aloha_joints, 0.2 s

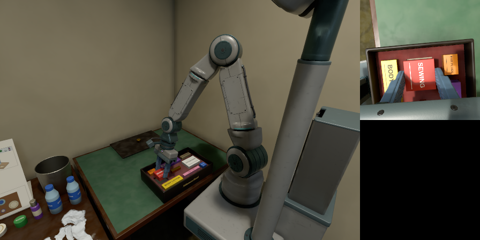R joints 15 16 32 141 14 20 -79, 370 139 81, 3 26 -97, 99 -13 0, 49. Torso joints 447. Base. Camera -134 582 638, 61 -68 -41, -74 -67 2
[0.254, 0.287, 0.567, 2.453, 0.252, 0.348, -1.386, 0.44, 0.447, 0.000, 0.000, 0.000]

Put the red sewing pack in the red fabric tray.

[0.246, 0.307, 0.559, 2.455, 0.244, 0.327, -1.382, 0.38, 0.447, 0.000, 0.000, 0.000]
